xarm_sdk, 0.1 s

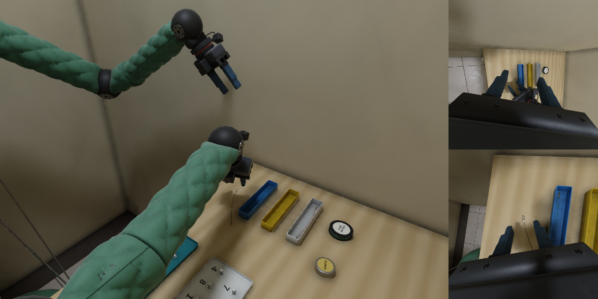R 824 -107 62, 29 39 -87, 80 -60 0, 42. L 852 23 315, 52 -28 -80, 26 -85 46, 60. Camera 565 -740 566, 29 82 -50, 94 -33 0
right.set_servo_cartesian([823.5, -107.2, 62.2, -179.9, -29.1, 53.1])
right.set_gripper_position(325)
left.set_servo_cartesian([852.2, 22.8, 314.9, 150.1, -21.8, 28.8])
left.set_gripper_position(464)

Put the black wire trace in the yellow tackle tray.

right.set_servo_cartesian([830.4, -97.5, 41.5, -180.0, -29.0, 53.1])
right.set_gripper_position(155)
left.set_servo_cartesian([852.4, 22.8, 314.7, 150.1, -21.8, 28.8])
